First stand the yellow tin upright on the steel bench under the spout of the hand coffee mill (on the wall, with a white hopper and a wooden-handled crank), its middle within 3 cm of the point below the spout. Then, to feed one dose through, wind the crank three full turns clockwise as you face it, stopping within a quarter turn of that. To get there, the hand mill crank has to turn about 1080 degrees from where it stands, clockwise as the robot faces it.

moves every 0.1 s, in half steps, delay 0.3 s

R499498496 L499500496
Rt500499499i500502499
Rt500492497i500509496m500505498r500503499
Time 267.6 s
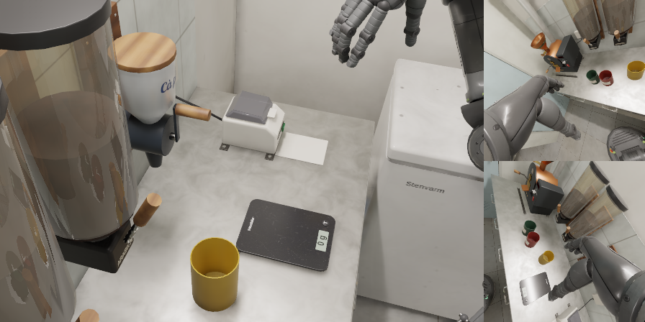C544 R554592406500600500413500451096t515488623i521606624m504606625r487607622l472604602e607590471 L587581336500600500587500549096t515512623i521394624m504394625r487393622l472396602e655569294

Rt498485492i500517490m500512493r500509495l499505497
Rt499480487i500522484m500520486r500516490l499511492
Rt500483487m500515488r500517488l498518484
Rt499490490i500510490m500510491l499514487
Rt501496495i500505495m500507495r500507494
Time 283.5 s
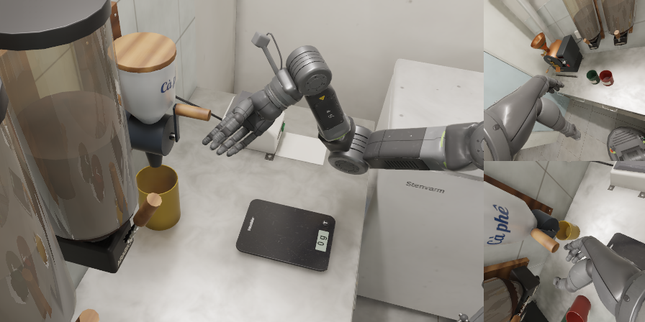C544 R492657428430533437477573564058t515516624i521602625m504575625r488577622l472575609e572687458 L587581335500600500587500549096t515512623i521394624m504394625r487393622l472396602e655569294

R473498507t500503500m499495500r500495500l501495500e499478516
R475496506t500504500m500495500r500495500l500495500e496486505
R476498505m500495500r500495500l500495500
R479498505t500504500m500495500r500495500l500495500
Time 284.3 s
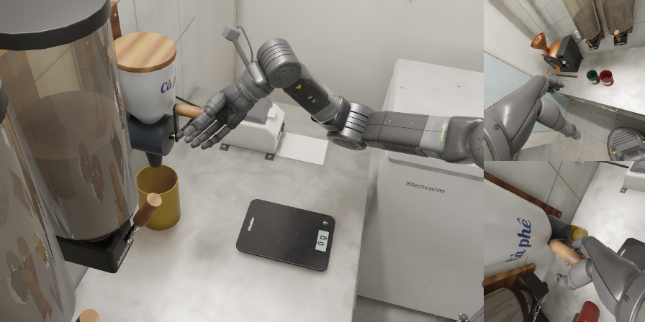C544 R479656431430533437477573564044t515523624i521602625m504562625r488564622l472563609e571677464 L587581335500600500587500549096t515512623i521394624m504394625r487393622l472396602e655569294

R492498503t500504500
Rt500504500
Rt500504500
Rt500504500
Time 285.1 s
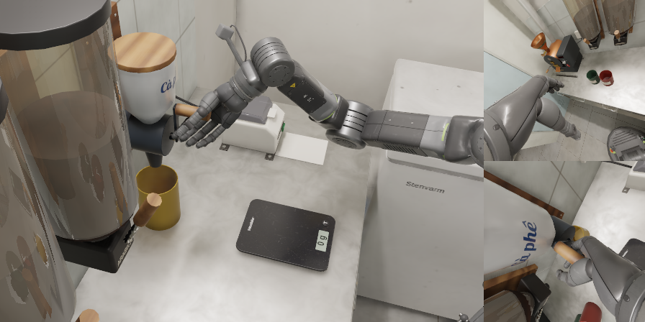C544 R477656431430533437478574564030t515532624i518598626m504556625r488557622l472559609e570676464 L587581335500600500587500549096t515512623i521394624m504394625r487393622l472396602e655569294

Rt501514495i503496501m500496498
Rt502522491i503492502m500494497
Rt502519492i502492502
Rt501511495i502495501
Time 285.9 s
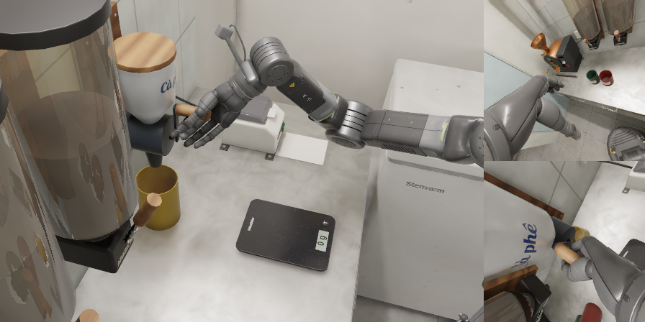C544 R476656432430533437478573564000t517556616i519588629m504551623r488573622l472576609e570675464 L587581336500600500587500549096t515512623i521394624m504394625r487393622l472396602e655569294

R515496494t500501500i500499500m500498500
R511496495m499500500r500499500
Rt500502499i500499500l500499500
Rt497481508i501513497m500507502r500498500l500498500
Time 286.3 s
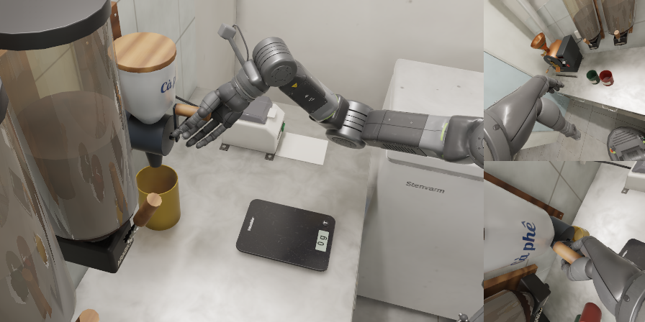C544 R478656431430533437477573564000t518556616i521587629m505549622r488573622l472576609e570676464 L587581336500600500587500549096t515512623i521394624m504394625r487393622l472396602e655569294

Ri501510497r500494500l500495500
Rl500495500
Ri500500499r500494500l500495500
Ri500497500r500494500l500495500
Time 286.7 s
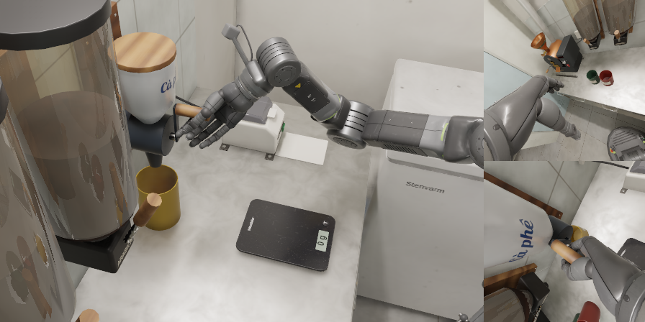C544 R479656431430533437477573564000t517554617i521589628m504550623r488572622l472574609e571676464 L587581335500600500587500549096t515512623i521394624m504394625r487393622l472396602e655569294

Ri500496499r500494500l500495500
Ri500496500r500494500l501494500
Ri500496500r500494500l501494500
Ri500494500l500494500
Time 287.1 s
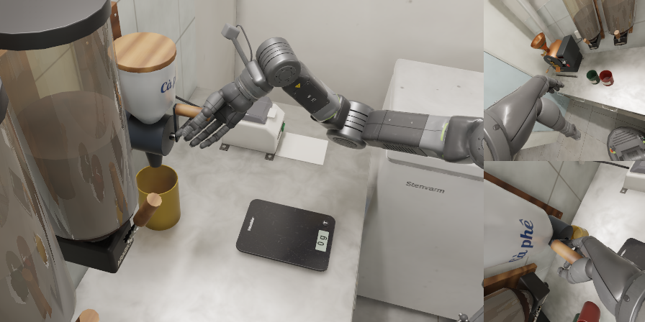C544 R479656431430533437477573564023t515538624i521595626m504556625r488565622l472568609e571676464 L587581335500600500587500549096t515512623i521394624m504394625r487393622l472396602e655569294

Ri500495500
Ri500495500l500498500
Ri500495500
Ri500495500
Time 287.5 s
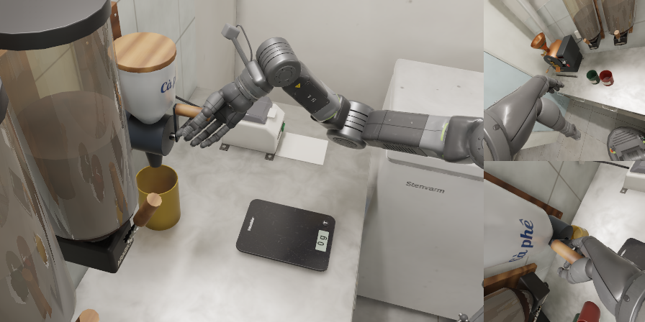C544 R479656431430533437477573564020t515537624i521589625m504556625r488558622l473561609e571676464 L587581335500600500587500549096t515512623i521394624m504394625r487393622l472396602e655569294

Ri500495500
Ri500495500
Ri500495500
Ri500495500
Ri500495500
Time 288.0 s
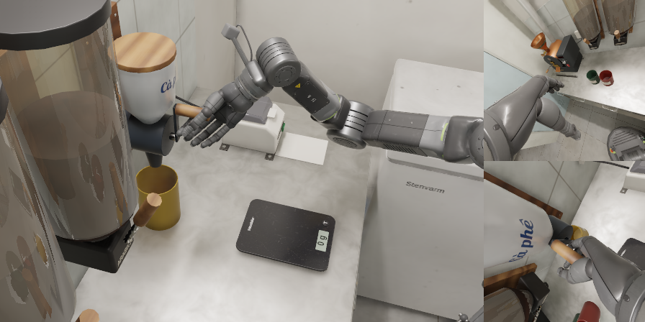C544 R479656431430533437477573564016t515537624i521581625m504556625r488557622l472559609e571676464 L587581335500600500587500549096t515512623i521394624m504394625r487393622l472396602e655569294

Ri500495500
Ri500495500
Ri500495500
Ri500495500
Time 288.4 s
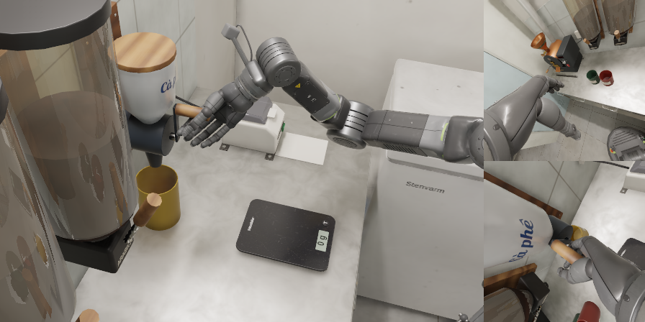C544 R479656431430533437477573564013t515537624i521574625m504556625r488557622l472559609e571676464 L587581335500600500587500549096t515512623i521394624m504394625r487393622l472396602e655569294

Ri500495500
Ri500495500
Ri500495500
Ri500495500
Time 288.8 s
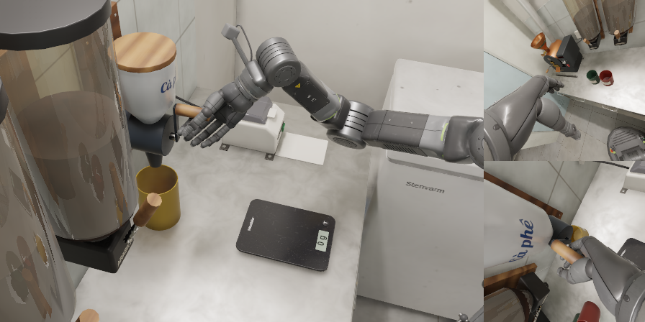C544 R479656431430533437477573564010t515537624i521568625m504556625r488557622l472559609e571676464 L587581335500600500587500549096t515512623i521394624m504394625r487393622l472396602e655569294

Ri500495500
R499498498i500495500
R497498500t500502500i500498500
R496498501t501510496i500495498m500498499
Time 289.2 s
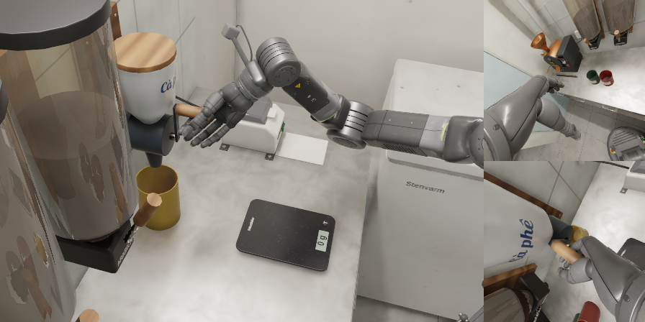C544 R479656431430533437477573564007t515537624i521562626m504556625r488557622l472559609e571676464 L587581335500600500587500549096t515512623i521394624m504394625r487393622l472396602e655569294

R494498502t500499500i500497500m500501501
R494498502
R493498500t500494502i500500501
R494498499
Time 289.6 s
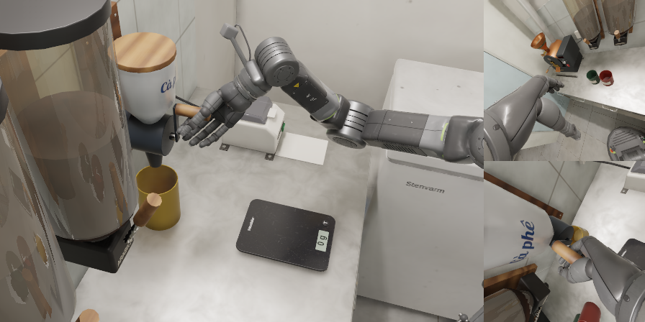C544 R478656431430533437477573564000t515542623i521557625m504555624r488557622l472559609e570676464 L587581335500600500587500549096t515512623i521394624m504394625r487393622l472396602e655569294

R497496500
hold
R500498497
hold
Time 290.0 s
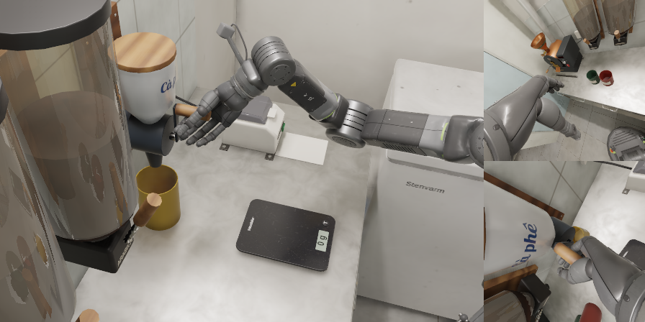C544 R477656432430533437477573564004t515537624i521556626m504557626r488557622l472559609e570675464 L587581335500600500587500549096t515512623i521394624m504394625r487393622l472396602e655569294

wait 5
R507496510
R510496525
R514502544
R519516560
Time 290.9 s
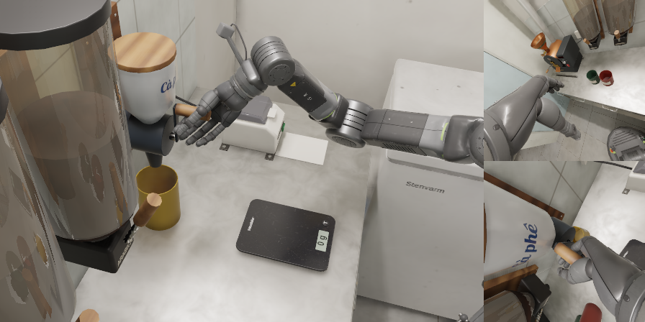C544 R477656432430533437477573564005t515537624i521556626m504557626r488557622l472559609e570675464 L587581335500600500587500549096t515512623i521394624m504394625r487393622l472396602e655569294

R523542572e537544508
R523572572t498506499
R516598553t497507499
R507610527t497507499
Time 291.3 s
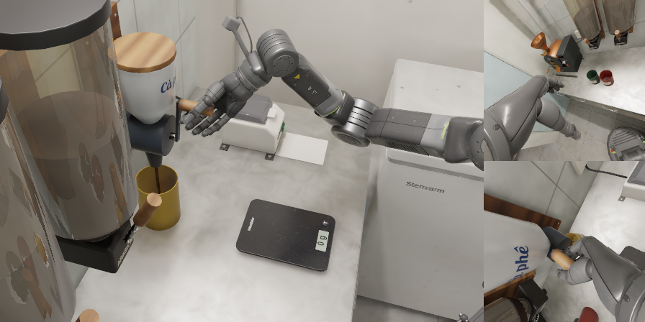C544 R480657442430533437476573564009t517532625i521556626m504557626r488557622l472559609e574677467 L587581335500600500587500549096t515512623i521394624m504394625r487393622l472396602e655569294

R497612492t498506499e539568472
R490606463t499504499e528560463
R482592434t499503499e515548459
R476574416t499502499e501536460
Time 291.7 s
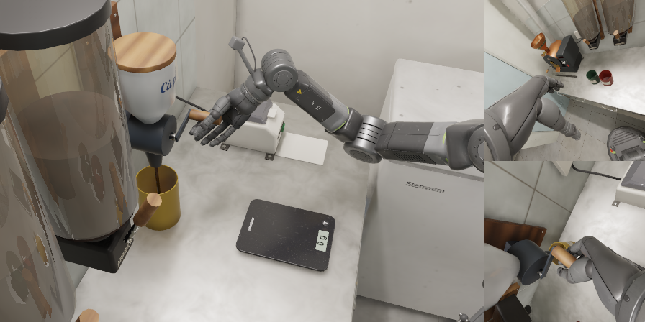C544 R482677452430533437477573564004t515538625i521556626m504557626r488557622l472559609e583689467 L587581336500600500587500549096t515512623i521394624m504394625r487393622l472396602e655569294

R472546402t499501499e484526457
R469520395e469516453
R469486392t500499500e455500454
R470450393t501498501e443484455
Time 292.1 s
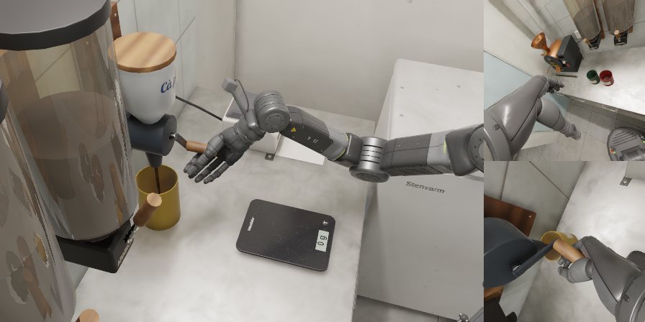C544 R479694439430534437477573565001t514540624i521556626m504557626r488557622l472559609e586699459 L587581335500600500587500549096t515512623i521394624m504394625r487393622l472396602e655569294

R476418409t501497501e435466465
R484394433e435442492
R495384469i500497499e443430509
R504386502e453432514
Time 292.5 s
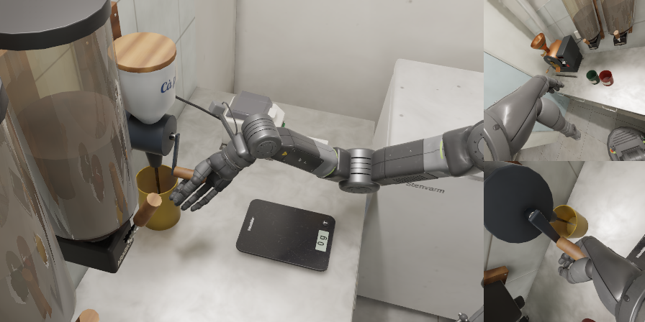C544 R473691418430533436477574563003t514539624i521558626m504557626r488557622l472559609e578700450 L587581336500600500587500549096t515512623i521394624m504394625r487393622l472396602e656569294

R512394531i500496499e471430535
R519404553e488434548
R525422576e506452550
R530444589i500496499e521470549
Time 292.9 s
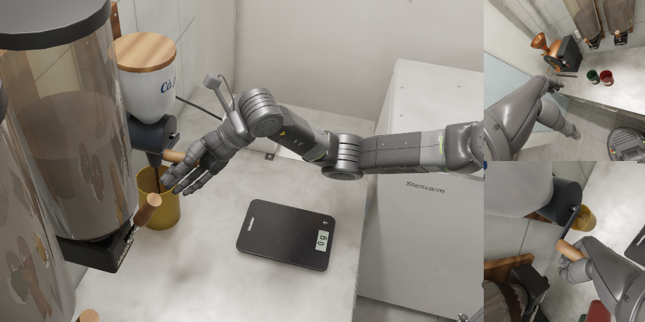C544 R471668413429532437477574564005t515537624i521558626m504557626r488557622l472559609e566687449 L587581335500600500587500549096t515512623i521394624m504394625r487393622l472396602e655569294

R534474599e535490549
R535502600i500494498e544510540
R533536597e550532528
R529572585t497507499e552554514
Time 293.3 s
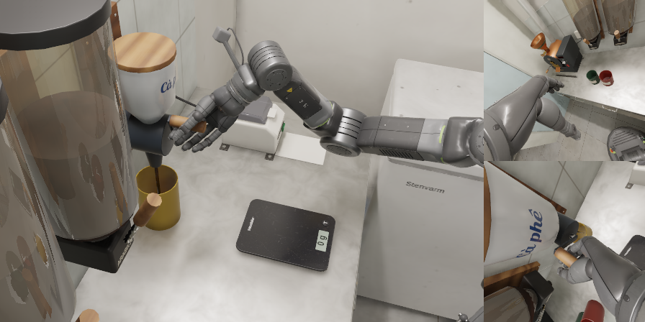C544 R476655430430532437477574563006t515537624i521559626m504557626r488557622l472559609e567677459 L586581335500600500587500549096t515512623i521394624m504394625r487393622l472396602e655569294

R518604563t495511498e552570497
R508618539t496510498i500502501e551572485
R500618503t497508497i500503501e545568477
R495618472t498506498e537564469
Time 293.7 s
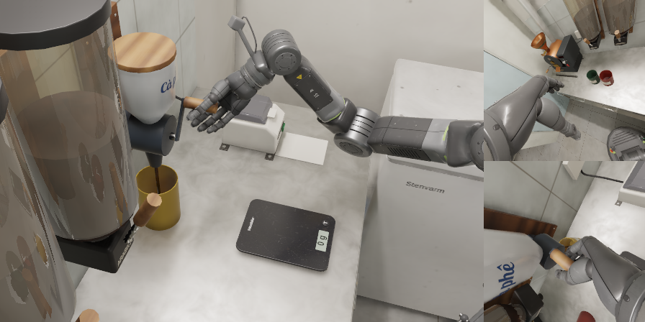C544 R482662449429532437476573564008t517532626i521553624m504557626r488557622l472559609e576682465 L588581335500600500587500549096t515512623i521394624m504394625r487393622l472396602e655569294

R486604443e525554462
R480588424e510542459
R474564405t499501500e495532455
R470540393e478520452
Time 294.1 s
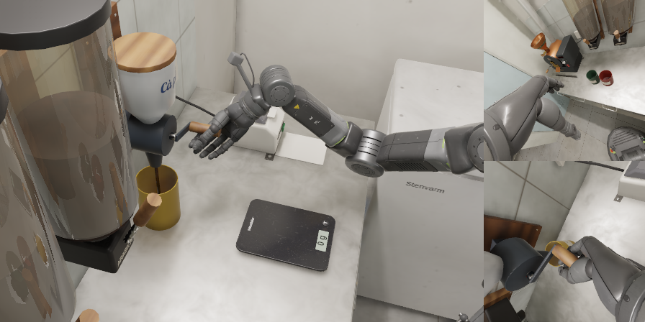C544 R482685449430533437476573564001t514540623i521556625m504557626r488557622l472559609e585696462 L587581336500600500587500549096t515512623i521394624m504394625r487393622l472396602e655569294

R469506389t500499500e463506452
R470468386t501497501e450488457
R474434395t502496501e439460480
R480406418e434442493
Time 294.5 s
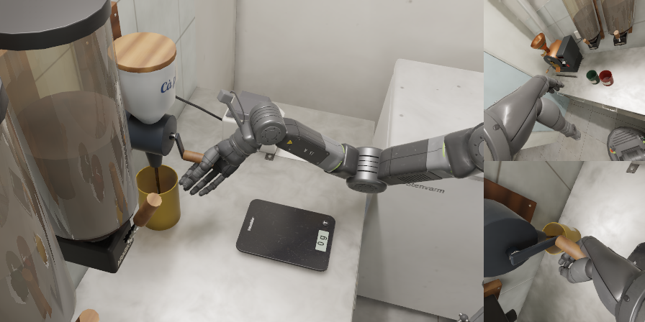C544 R476696432430533437477574564000t513541623i521556625m504557626r488557622l472559609e584702453 L587581336500600500587500549096t515512623i521394624m504394625r487393622l472396602e655569294

R491390457e439426514
R502390489i500496499e450428519
R511392522e464436518
R517402544e480438534
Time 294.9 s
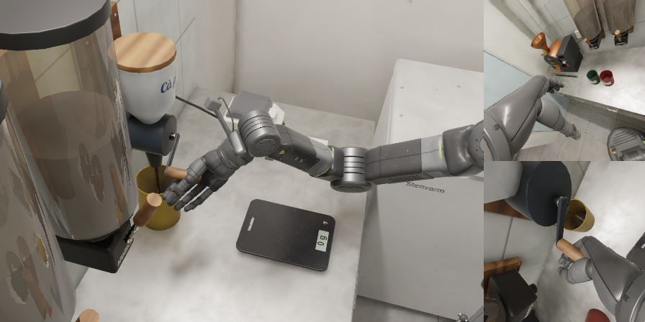C544 R471682412430532437477574563005t515538624i521559626m504557626r488557622l472559609e572696447 L587581334500600500587500549096t515512623i521394624m504394625r487393622l472396602e656569294

R523414567i500496499e502438558
R530436582
R533462594i500495499
R534492599
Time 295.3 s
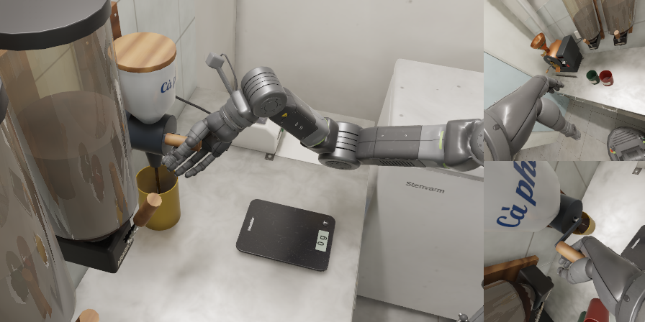C544 R473661418429532437477574564005t515538624i521558626m504557626r488557622l472559609e564682452 L586581336500600500587500549096t515512623i521394624m504394625r487393622l472396602e655569294

R532522600i500494499e547526531
R528558591t498505499i500495499e547550513
R521594571t496509498e550566501
R512616548t495511498i501500500e552574490
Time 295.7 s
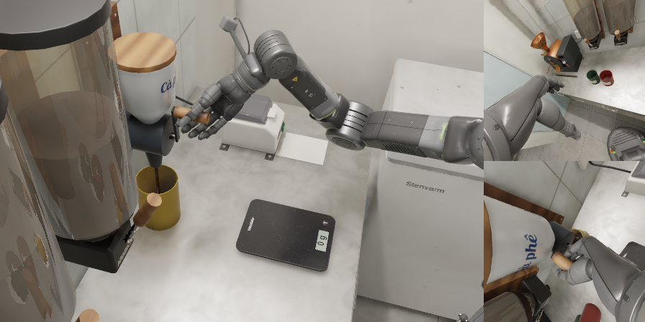C544 R478654438429532437476573564011t518531626i521557626m504557626r488557622l472559609e571676464 L587581335500600500587500549096t515512623i521394624m504394625r487393622l472396602e656569294

R503618518t496510498i500503501e546570479
R497620485e541566471
R489610454e529558465
R483596431i500501500e516548461
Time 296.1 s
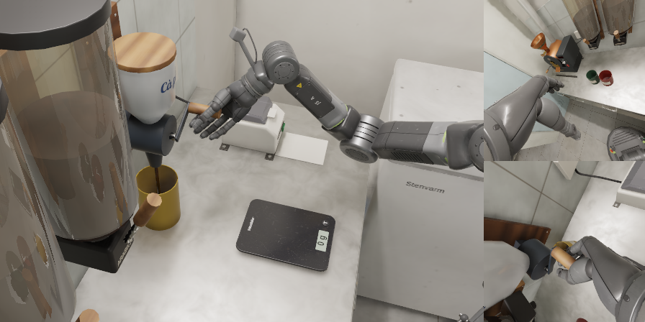C544 R482671452430532437476573564004t515536625i521553625m504557626r488557622l472559609e580688466 L587581336500600500587500549096t515512623i521394624m504394625r487393622l472396602e655569295

R476574411t500502499e498536457
R472550399t500501500e483526453
R469520389t500499500e468512452
R469484385e452498451
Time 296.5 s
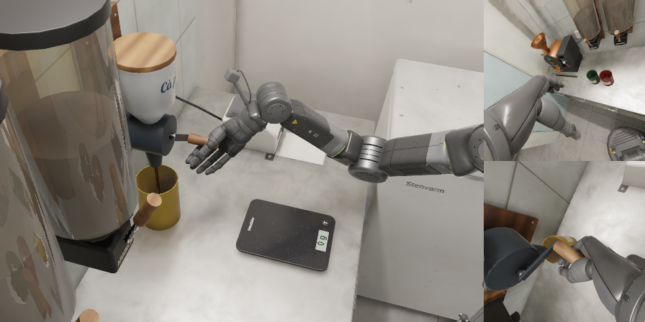C544 R480691443430533437477573565000t514541624i521556626m504557626r488557622l472559609e586699459 L587581335500600500587500549096t515512623i521394624m504394625r487393622l472396602e655569294

R471446391t501497501e441472469
R478414408t501497501e435448488
R489394444i500497499e437440494
R499390474t501498500i500496499e445432505
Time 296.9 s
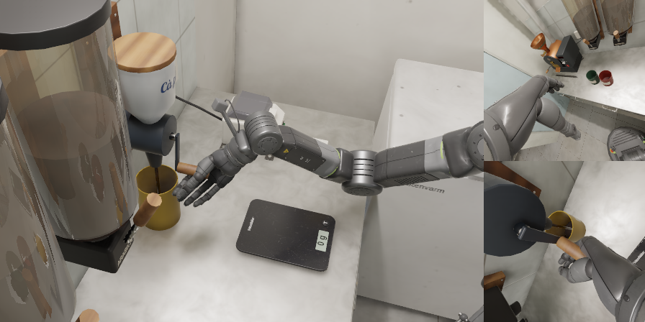C544 R474693422430532436477574563002t514541624i521558626m504557626r488557622l472559609e580702450 L587581336500600500587500549096t515512623i521394624m504394625r487393622l472396602e655569294

R505390506e459426525
R513396535i500496499e473432531
R522412558e490450534
R527428575e509454553
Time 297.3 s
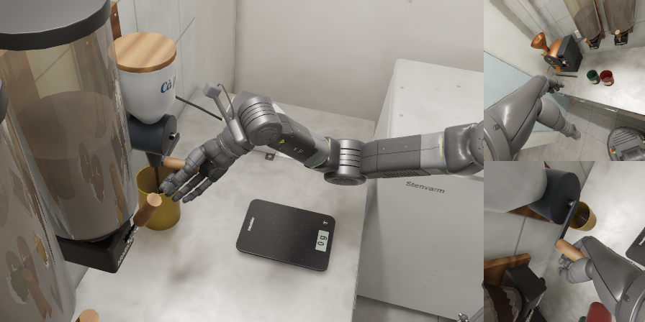C544 R471672412429532437477574564005t515538624i521558626m504557626r488557622l472559609e568690448 L587581335500600500587500549096t515512623i521394624m504394625r487393622l472396602e656569294

R528454576e527462565
R526478570
R522496555i500494498
R515506538
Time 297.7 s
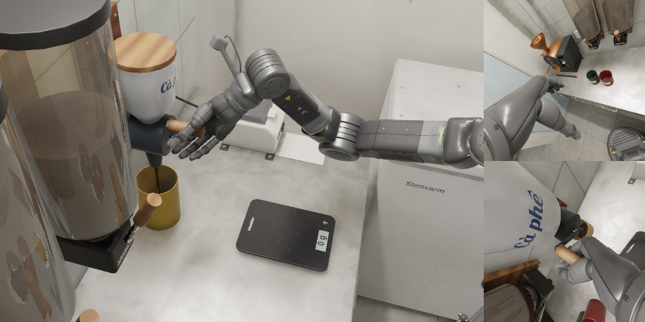C544 R474656425430532437477574563005t515537624i521558626m504557626r488557622l472559609e565679456 L586581335500600500587500549096t515512623i521394624m504394625r487393622l472396602e655569294

R508510519t498505499i500494498
R504510509t496508498
Rt496510498
Rt495512498 L503498500
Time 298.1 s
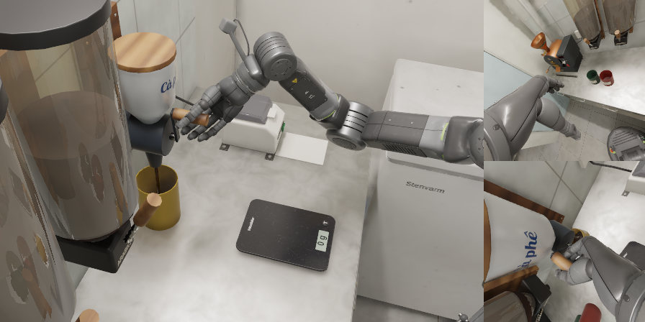C544 R478655435430532437476573564011t518531626i521556625m504557626r488557622l472559609e570676464 L587581335500600500587500549096t515512623i521394624m504394625r487393622l472396602e656569294

Rt495513497
R503510500t494511497i500501499m500503500r500503500l500504500
R509510499t494505496i500507499m500509499r500509500l500509500
R518508494t493497497i500513499m500513500r500510499l500511500
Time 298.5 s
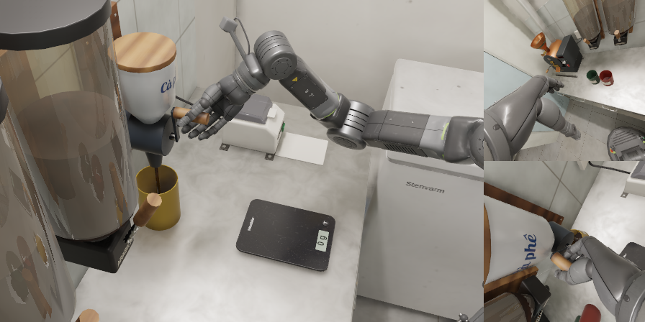C544 R478655436430533437476573564011t518530626i521556625m504557626r488557622l472559609e571676464 L587581335500600500587500549096t515512623i521394624m504394625r487393622l472396602e655569294

R532504489t493489497i500522499m500514500r500513500l499516500
R544500483t495481498i500521501m500515500r500516500l500515500
R557500476t498474498i500519501m500517500r500520500l500520499
R567498474t503477501i500517501m500518500r500517501l501517498e531516519
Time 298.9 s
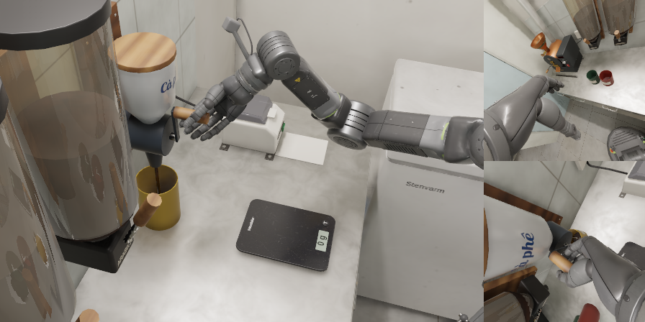C544 R480655435430533437477573564022t513529624i521565624m504567625r488566621l472568609e571677465 L587581335500600500587500549096t515512623i521394624m504394625r487393622l472396602e655569294

R573498472t505480502i500517501m500520500r500517500l501515496e536510526
R575500473t504489502i500512500m500515500r500514500l500509497e537506528
R569502475r500510499l500506497e533500525
R558500481t501499500e529500523
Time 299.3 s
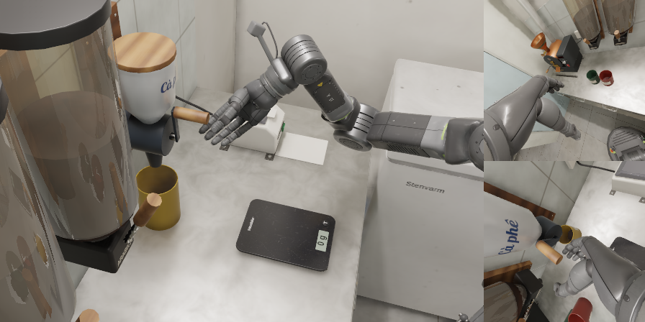C544 R493654432429533437477573564072t512502623i521590625m504588626r488588622l472592608e576680467 L587581335500600500587500549096t515512623i521394624m504394625r487393622l472396602e656569294

R541500485e522498516
R528500487e515498511
R514500492l500499500e509500506
hold
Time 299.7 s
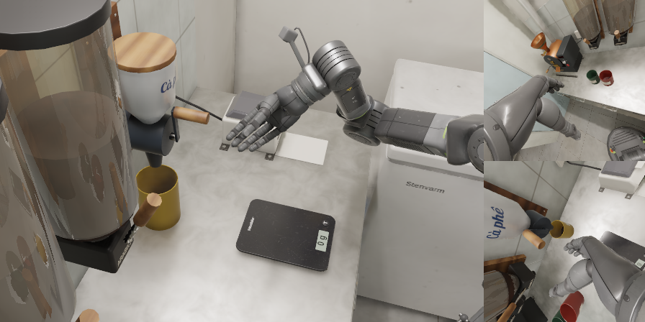C544 R506654428429533437477573564090t515494624i521599625m504599626r488600622l472599605e582680472 L587581335500600500587500549096t515512623i521394624m504394625r487393622l472396602e655569294

Rl500499501
Rl500499501
hold
Rl500501500
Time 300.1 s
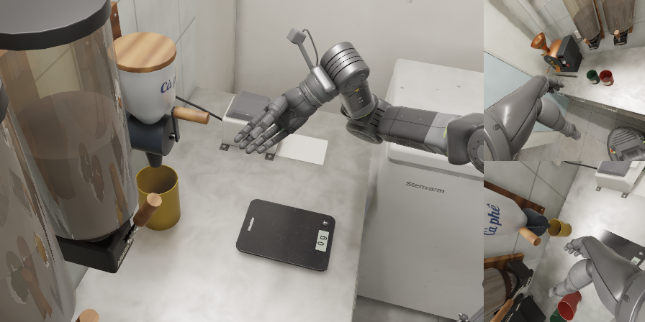C544 R509655427430533437477573564090t515494624i521599625m504600626r488600622l472599605e584680474 L587581335500600500587500549096t515512623i521394624m504394625r487393622l472396602e655569294

hold
hold
hold
hold
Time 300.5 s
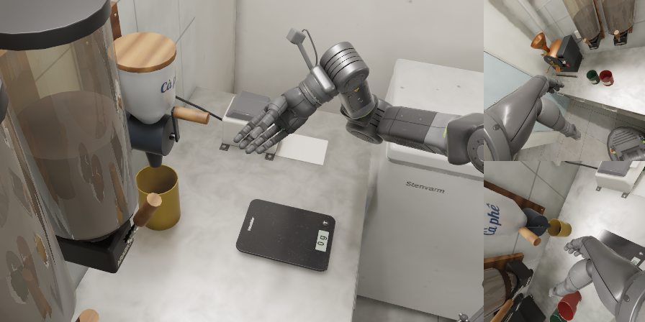C544 R509655427430533437477573564090t515494624i521599625m504600626r488600622l472599605e584680474 L587581335500600500587500549096t515512623i521394624m504394625r487393622l472396602e655569294

hold
hold
hold
hold
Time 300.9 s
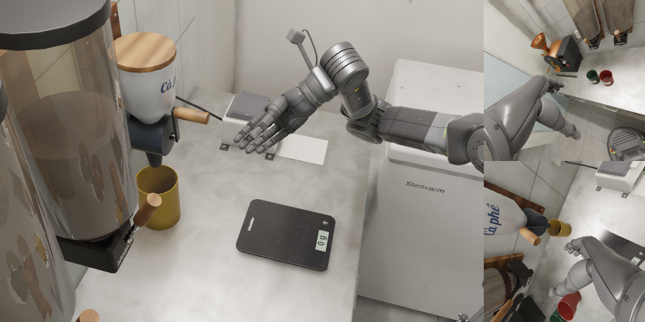C544 R509655427430533437477573564090t515494624i521599625m504600626r488600622l472598606e584680474 L587581335500600500587500549096t515512623i521394624m504394625r487393622l472396602e655569294

done
